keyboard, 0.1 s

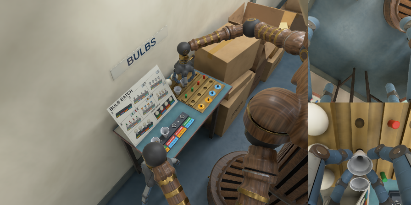R 81 1142 1079, 0 100 0, 8 0 -100, 48, tips 0 -33 179, 35 0 178, 0 34 179, -33 0 178. L -75 957 315, 0 100 0, 67 0 75, 195, tips 0 110 179, 110 0 179, 0 -110 179, -110 0 179. Base. Camera 1219, -9 78 62, 99 11 0

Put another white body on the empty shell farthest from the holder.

R> d2 r10 s8 x15
